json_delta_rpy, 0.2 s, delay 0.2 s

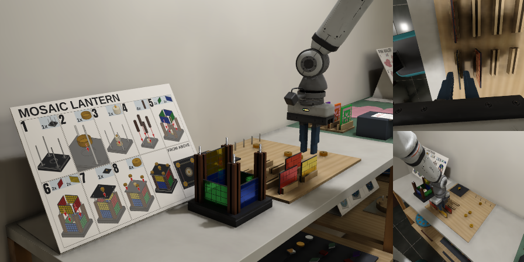R 495 36 93, 0 0 -100, 99 -14 0, 18. Camera 119 1107 423, 55 -80 -24, -83 -56 -2

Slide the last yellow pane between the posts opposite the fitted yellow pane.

{"arm": {"position": {"x": -0.3, "y": -1.0, "z": -18.4}}}
